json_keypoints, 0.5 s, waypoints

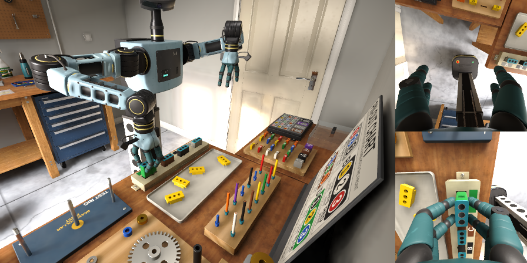R 330 -437 68, -1 0 -100, -98 18 1, 16, tips 19 -15 130, 19 17 131, -19 17 130, -19 -16 130. L 408 68 262, 0 0 -100, 0 -100 0, 112, tips 19 66 131, 19 -66 131, -19 -66 131, -19 66 131. Base. Camera 738 -850 482, -42 78 -46, 88 48 2
{"right": {"points": [330.3, -437.7, 187.7, 347.5, -440.8, 67.6, 311.8, -434.1, 67.8], "thumb": [18.6, -15.3, 130.4], "index": [18.6, 17.2, 130.8], "middle": [-18.6, 17.1, 130.4], "ring": [-18.6, -15.5, 130.3]}, "left": {"points": [407.8, 67.8, 381.6, 407.5, 2.3, 261.4, 407.6, 134.0, 261.7], "thumb": [18.5, 66.1, 131.0], "index": [18.6, -66.1, 131.0], "middle": [-18.6, -66.1, 131.0], "ring": [-18.6, 66.1, 131.0]}, "base": [0.0, 0.0, 0.000]}

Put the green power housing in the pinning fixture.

{"right": {"points": [330.4, -437.3, 172.1, 340.0, -439.0, 52.1, 319.1, -435.0, 52.2], "thumb": [18.6, -2.6, 125.2], "index": [18.6, -2.9, 122.3], "middle": [-18.6, -0.9, 123.0], "ring": [-18.6, 1.5, 123.3]}, "left": {"points": [407.8, 67.8, 381.5, 407.6, 2.2, 261.3, 407.7, 133.9, 261.6]}}
